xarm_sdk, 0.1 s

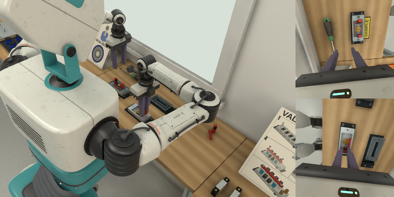R 422 -6 49, 0 0 -100, 99 -11 0, 17. L 567 294 94, 0 0 -100, -100 4 0, 52. Base. Camera -213 -504 844, 60 45 -66, 64 -77 6
right.set_servo_cartesian([422.3, -6.2, 49.2, 179.9, -0.1, 83.8])
right.set_gripper_position(111)
left.set_servo_cartesian([567.4, 294.0, 93.7, -179.9, -0.2, -92.4])
left.set_gripper_position(348)
base.move(0.0, 0.0, 0.0)

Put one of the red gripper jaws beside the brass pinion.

right.set_servo_cartesian([422.3, -6.2, 49.2, 180.0, 0.0, 83.7])
right.set_gripper_position(184)
left.set_servo_cartesian([567.4, 293.8, 93.7, -179.9, -0.2, -92.4])
base.move(-0.1, 0.0, 0.0)
